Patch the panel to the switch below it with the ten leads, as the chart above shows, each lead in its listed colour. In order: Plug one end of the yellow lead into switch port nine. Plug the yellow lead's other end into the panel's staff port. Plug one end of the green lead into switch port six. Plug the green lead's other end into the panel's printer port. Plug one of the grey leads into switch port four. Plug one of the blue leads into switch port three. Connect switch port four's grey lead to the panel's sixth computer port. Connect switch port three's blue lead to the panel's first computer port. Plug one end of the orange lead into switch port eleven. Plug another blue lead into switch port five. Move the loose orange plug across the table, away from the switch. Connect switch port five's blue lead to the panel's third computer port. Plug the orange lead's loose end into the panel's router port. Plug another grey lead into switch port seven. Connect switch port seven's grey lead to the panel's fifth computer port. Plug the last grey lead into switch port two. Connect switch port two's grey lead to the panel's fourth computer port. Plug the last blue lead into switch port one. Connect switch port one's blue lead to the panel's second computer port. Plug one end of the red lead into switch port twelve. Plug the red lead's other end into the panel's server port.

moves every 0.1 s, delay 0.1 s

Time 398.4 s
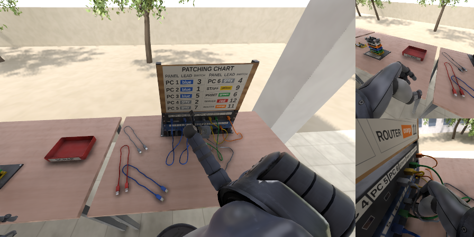C541 R540645388497576565600500505000t512542623i516558625m506544567r490540559l479539554e552632288 L376617261546577545569501428018t515476624i515430625m507457574r490460566l479461560e403595151 E465542

R496500512t505522490i505475489
R498500506t504513494i503483493m500500501r500500501l500500501
R501500499t503496499i501498498m500501504r500500504l500499505
R501498496t502484501i499510500m500500504r500499508l500499504
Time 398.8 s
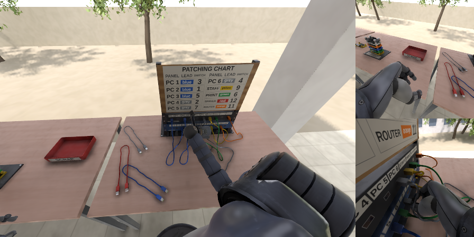C541 R540645386496576565600500506000t513541623i516558625m506544566r490541558l479540553e553632286 L376617261546577545569500428018t515476624i515430625m507457574r490460566l479461560e403595150 E465542

R500494493500498500500t501483501i499512501 L500500501
R500487489500495500500t501483501i499513501m500500502l500500502
R502483486500491500500t501488500i500505500m500500502r500500502e519499489 L500500500
R504482487501486500500i500501500m500500502e528497487
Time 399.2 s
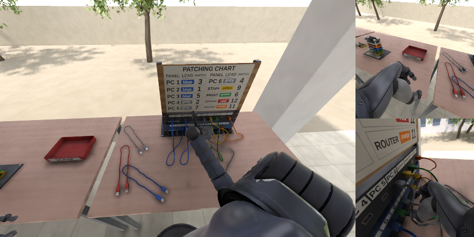C541 R541641382492576565599500512019t515523624i515571625m506544570r490540565l479539557e556633283 L376617261547577544569500428018t515476624i515430625m507457574r490460566l479461560e404595150 E465542

R505484489501483500500t500496500i500498500m500500502l500500502e533495485
R505485490500481500500t500499500m500500502
R503484490500480500500t500501501m500500502 L500499499
R503483490500481500500t500503501m500500502
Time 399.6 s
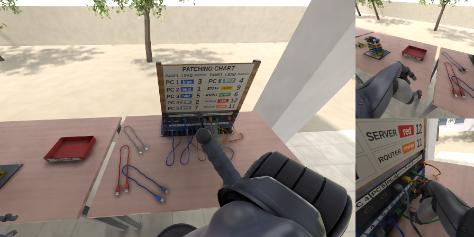C541 R542634377476575561593500537023t515519624i515570625m506544572r490540566l478539559e569630276 L376617261546577544569500428018t515476624i515430625m507457574r490460566l479461560e403595150 E465542

R504483491501481501500t500503501
R505484492501481501500t501503500e538481489
R505484492500481500500t501503500
R505484492500481500500t500502500
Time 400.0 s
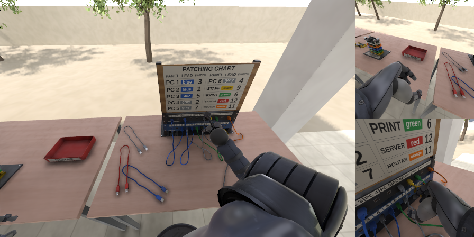C541 R543627373459575552578500562019t515522625i515570625m506544574r490540566l478539559e584624271 L376617261546577544569500428018t515476624i515430625m507457574r490460566l479461560e403595150 E465542

R505484492500481501500
R505484492500481501500
R505484492500481500500e533470493
R506485492500481500500e532467493
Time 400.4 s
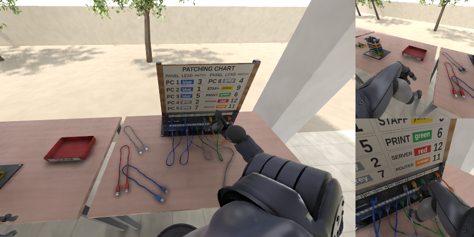C541 R544620369445574538557500582018t515524625i515569625m506544574r490540566l478539559e599614268 L376617261547577544569500428018t515476624i515430625m507457574r490460566l479461560e403595150 E465542

R506485492500481501500e529467493
R506485492500481501500e526467493
R505485491500481501500e521470494 L500500500
R505486491500481501500e512482494
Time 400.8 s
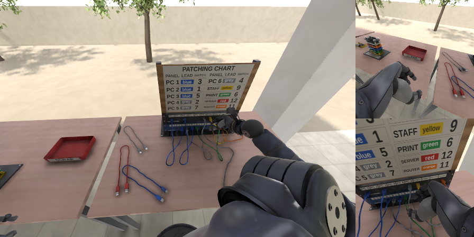C541 R547613364436574521531500595018t515524625i515569625m506544574r490540566l478539559e612599266 L376617261546577544569500428018t515476624i515430625m507457574r490460566l479461560e403595149 E465542

R506487490500481501500e502497495
R506488489500481501500e498503497
R506489488500481501500e501498500
R506491487500480501500
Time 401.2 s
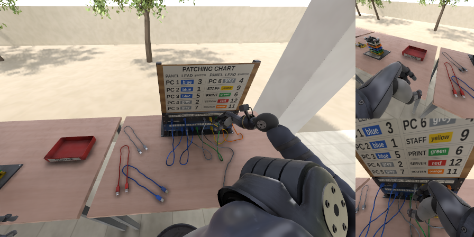C541 R549607359432573502503500600018t515524625i515569625m506544574r490540566l478539559e615595264 L376617261546577544569500428018t515476624i515430625m507457574r490460566l479461560e403595149 E465542

R506492486500480501500
R506493486500481500500
R507495486500481500500
R507497486500480501500
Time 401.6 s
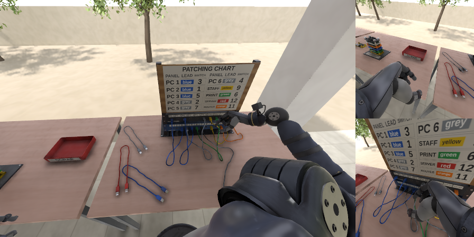C541 R552604353434573483474500597018t515524625i515569625m506544574r490540566l478539559e616593265 L376617261546577544569500428018t515476624i515430625m507457574r490460566l479461560e403595149 E465542

R507499485499480501500
R506501485499481500500
R506503485500481500500
R506505486500481500500
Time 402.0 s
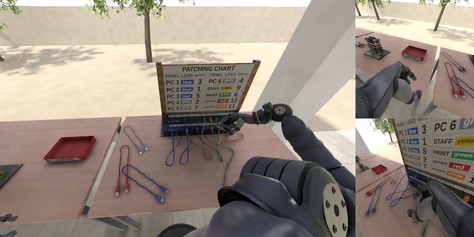C541 R555604345441572464447500585018t515524625i515569625m506544574r490540566l478539559e616592269 L376617261546577544569500428018t515476624i515430625m507457574r490460566l479461560e403595149 E465542

R506507485500482500500
R508513479499485500500
R511521473499490500500
R514531470500495500500e496507471
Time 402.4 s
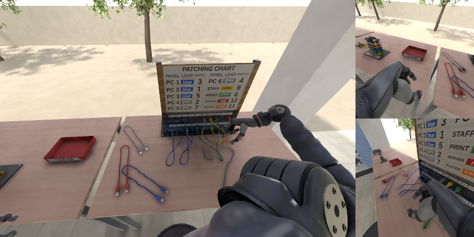C541 R559608336452572450428500570018t515524625i515569625m506544574r490540566l478539559e616592270 L376617261546577544569500428018t515476624i515430625m507457574r490460566l479461560e404595149 E465542

R514538469e494508465
R513544471e491510466
R510546475e489510472
R507540483
